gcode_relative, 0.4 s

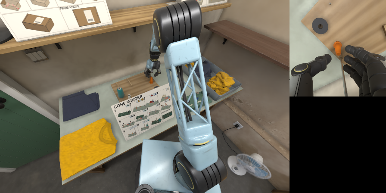R 778 206 911, 13 3 -99, 12 99 5, 34, tips 0 -29 176, 30 28 178, 0 28 178, -30 28 178. Base. Camera 14 209 1596, 59 5 -81, 9 -100 0

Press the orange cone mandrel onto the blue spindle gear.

G91 G1 X6.3 Y2.0 Z-12.8 A0.2 B0.0 C1.4 S33.6
